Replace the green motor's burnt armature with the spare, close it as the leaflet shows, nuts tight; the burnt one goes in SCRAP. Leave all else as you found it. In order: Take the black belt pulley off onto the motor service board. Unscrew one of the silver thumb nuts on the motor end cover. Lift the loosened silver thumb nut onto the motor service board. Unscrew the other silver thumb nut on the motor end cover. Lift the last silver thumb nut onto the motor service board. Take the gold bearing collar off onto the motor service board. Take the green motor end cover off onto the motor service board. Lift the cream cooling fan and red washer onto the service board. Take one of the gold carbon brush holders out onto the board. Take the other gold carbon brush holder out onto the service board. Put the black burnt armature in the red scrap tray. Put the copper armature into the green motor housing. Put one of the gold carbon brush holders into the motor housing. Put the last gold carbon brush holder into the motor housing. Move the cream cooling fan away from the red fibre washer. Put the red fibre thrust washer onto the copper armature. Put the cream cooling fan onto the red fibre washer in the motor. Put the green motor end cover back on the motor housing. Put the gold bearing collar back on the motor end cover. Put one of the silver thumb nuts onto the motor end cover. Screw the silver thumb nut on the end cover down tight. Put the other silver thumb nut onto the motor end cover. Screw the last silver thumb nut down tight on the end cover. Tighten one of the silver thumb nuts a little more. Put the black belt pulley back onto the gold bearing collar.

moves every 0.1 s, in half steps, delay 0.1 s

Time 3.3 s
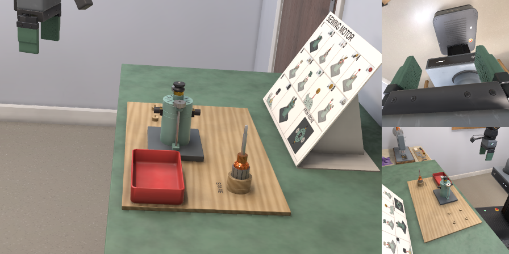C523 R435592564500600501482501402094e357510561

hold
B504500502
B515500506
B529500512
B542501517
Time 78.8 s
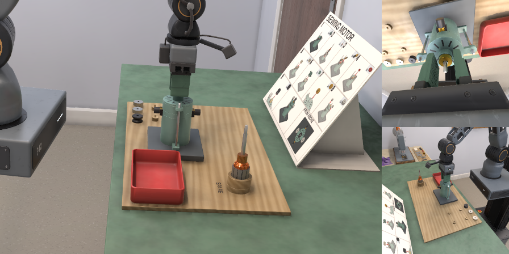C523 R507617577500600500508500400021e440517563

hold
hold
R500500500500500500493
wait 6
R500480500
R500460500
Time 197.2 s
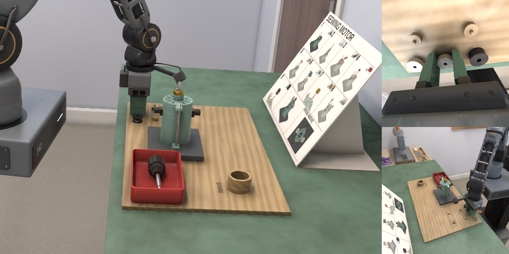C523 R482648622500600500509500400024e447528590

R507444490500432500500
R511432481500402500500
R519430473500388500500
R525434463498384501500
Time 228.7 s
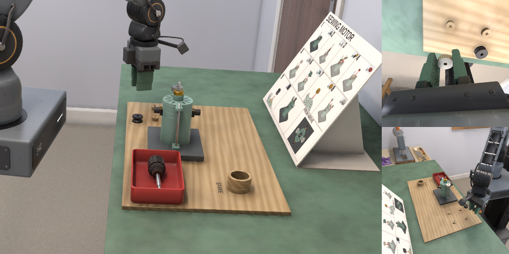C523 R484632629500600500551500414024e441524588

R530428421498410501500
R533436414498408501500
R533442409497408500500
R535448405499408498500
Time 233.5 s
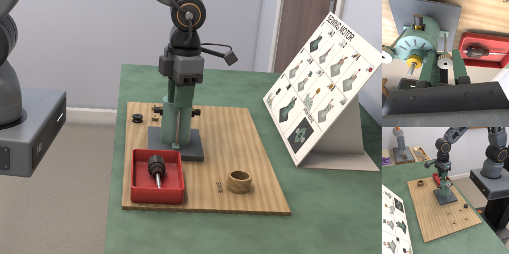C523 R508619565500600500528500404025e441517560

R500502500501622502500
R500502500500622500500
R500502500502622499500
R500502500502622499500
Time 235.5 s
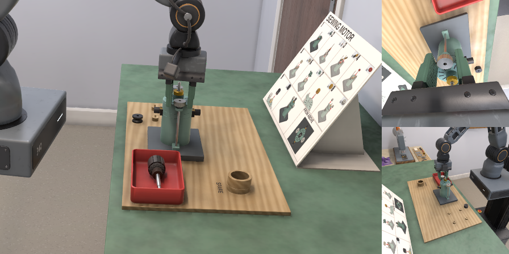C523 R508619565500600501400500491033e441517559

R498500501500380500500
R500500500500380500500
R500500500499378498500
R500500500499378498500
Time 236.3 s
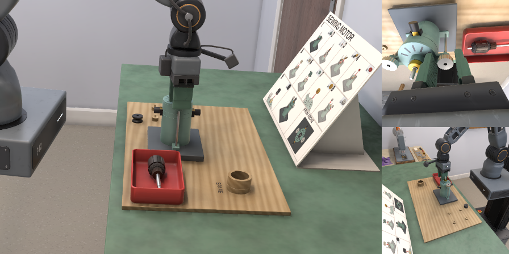C523 R508619565500600501542501409033e441517559

R500500500500380500500
R500500500499378498500
R499500498499380498500
R500500500499378498500
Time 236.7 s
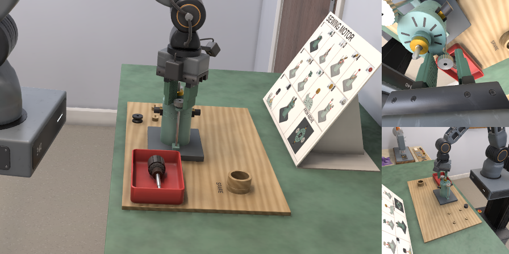C523 R508619565500600501593500464033e441517560

R502500499500380500500
R500500500500378500500
R500500500500378500500
R500500500499378498500
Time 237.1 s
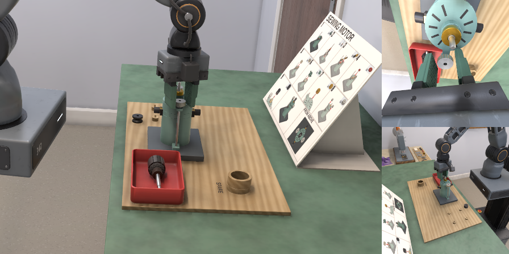C523 R508619565500600501586500551033e441517559

R500500500499406498487
R500500500500454500500
R500500500500512500500
R500500500500572500500
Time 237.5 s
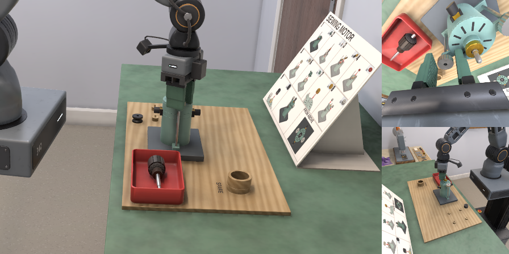C523 R508619565500600501537499593033e441517560

R500500500500610500500
R500500500500620500500
R500500500500622500500
R500500500501622502500
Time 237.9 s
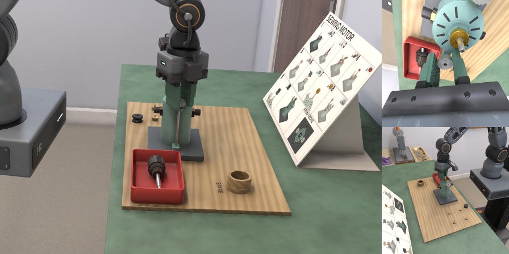C523 R508619565500600500587500548024e441517560

R500500500501622502500
R500500500500620500500
R500500500500620500500
R500500500500620500500
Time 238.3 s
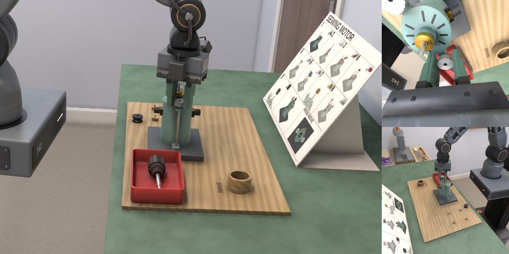C523 R508619565500600500592500462024e441517560

R500500500500622500500
R500500500500622500500
R500500500502622499500
R500500500502622499500
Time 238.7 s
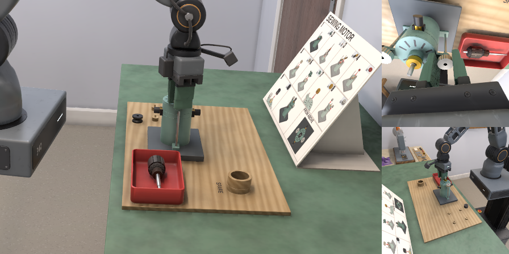C523 R508619565500600500528500404024e441517560

R500500500501622502500
R500500500501622502500
R500500500502622499500
R500500500502622499500
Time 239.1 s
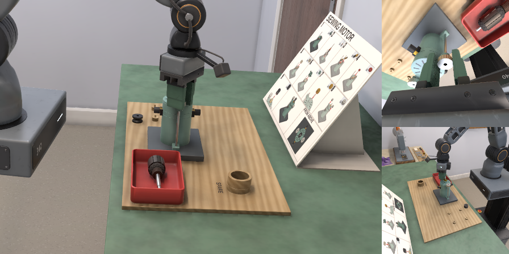C523 R508619565499600501443500418024e441517560

R500500500500622500500
R500500500500622500500
R500500500500620500500
R500500500500620500500
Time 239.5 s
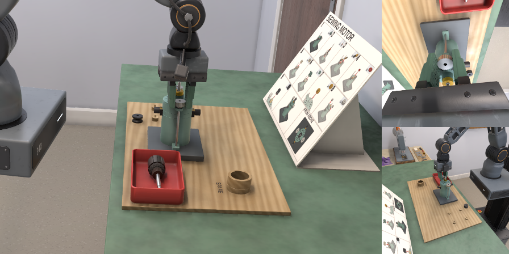C523 R508619565500600501400500505024e441517560

R500500500500622500500
R500500500500620500500
R500500500500594500510
R500500500500548500508
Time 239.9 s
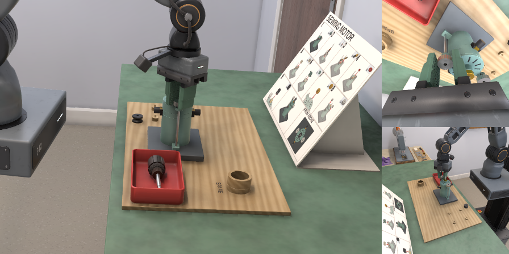C523 R508619565500600501433500574024e441517560

hold
hold
hold
hold
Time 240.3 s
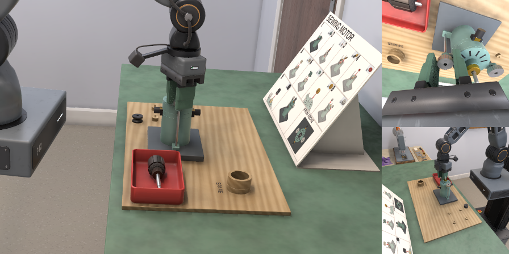C523 R508619565500600500450500587031e441517560

hold
hold
R500500500500450500500
R500500500500400500500
R500498500500380500500
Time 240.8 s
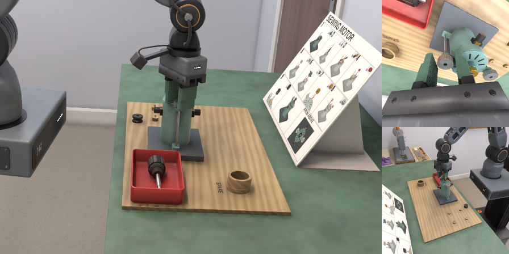C523 R508619565500600501423500563032e441517560

R500498500500380500500
R500500500500380500500
R500500500500378500500
R500500500500378500500
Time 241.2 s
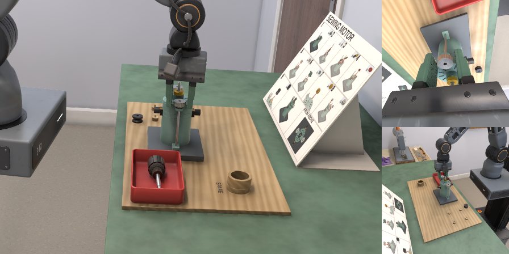C523 R508619566500600501402500480032e441517560

R500500500500380500500
R500500500500380500500
R500500500500378500500
R500500500500378500500
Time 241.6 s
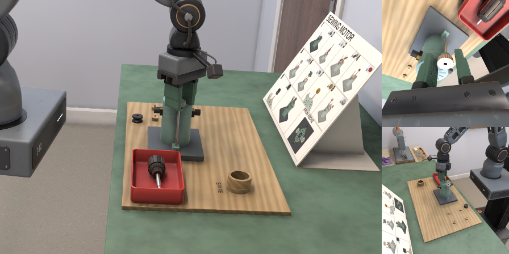C523 R508619566500600501445501417032e441517560

R500500500500380500500
R500500500500378500500
R500500500500378500500
R499500498500378500500
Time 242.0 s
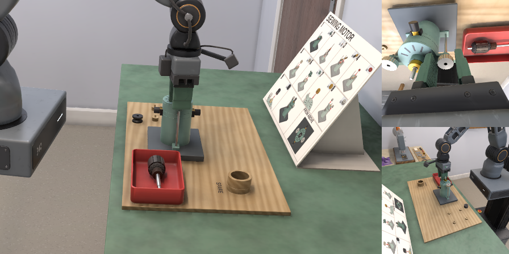C523 R508619566500600501531501405032e441517560

R502500499499380498500
R500500500499380498500
R500500500500380500500
R500500500500378500500
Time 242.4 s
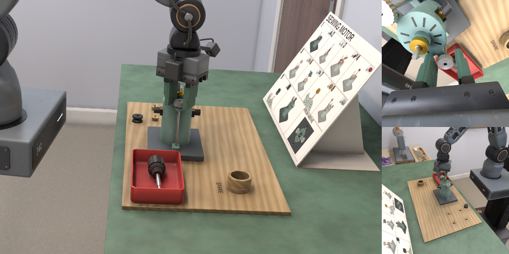C523 R508619565500600501593500464032e441517560

R500500500500378500500
R500500500499378498500
R500500500499380498500
R500500500500380500500
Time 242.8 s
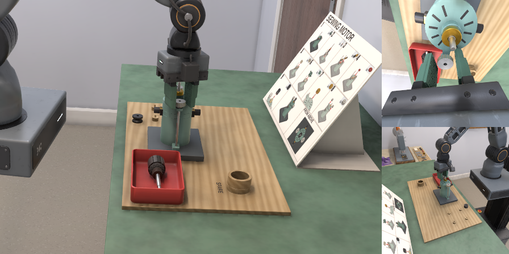C523 R508619565500600500580500560032e441517560

R500500500500388500487
R500500500500426500500
R500500500500480500500
R500500500500546500500
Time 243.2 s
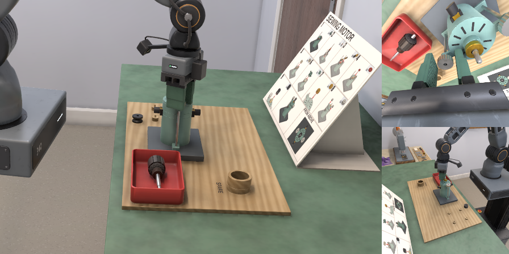C523 R508619565500600501538499593032e441517560

R500500500500594500500
R500500500500616500500
R500500500500620500500
R500500500500622500500
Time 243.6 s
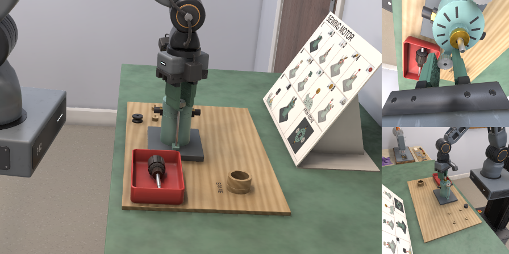C523 R508619565500600500587500548024e441517560

R500500500500622500500
R500500500500622500500
R500500500500620500500
R500500500500620500500
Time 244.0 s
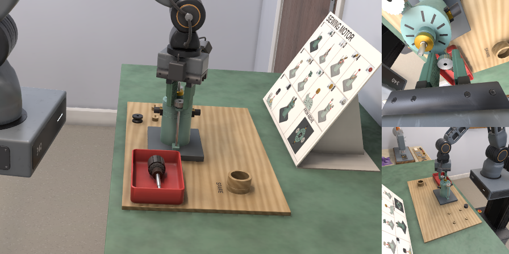C523 R508619565500600500592500462024e441517560

R500500500500622500500
R500500500502622499500
R500500500502622499500
R500500500501622502500
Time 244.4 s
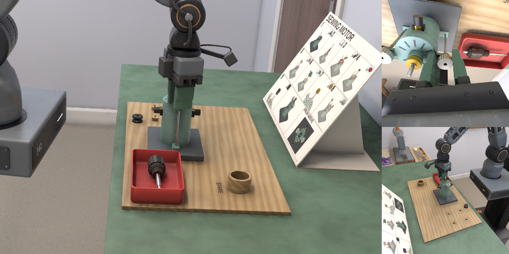C523 R508619565500600500528500404024e441517560

R500500500501620502500
R500500500502622499500
R500500500502622499500
R500500500500620500500
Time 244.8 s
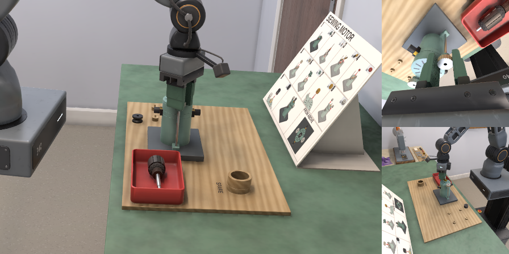C523 R508619565500600501443501418024e441517560

R500500500500622500500
R500500500502622499500
R500500500502622499500
R500500500502622499500
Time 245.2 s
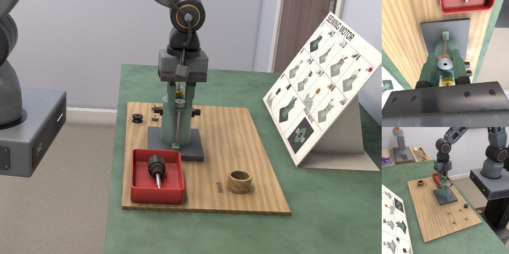C523 R508619565500600501400500494024e441517560

R500500500500622500500
R500500500500622500500
R500500500500614500510
R500500500500572500508
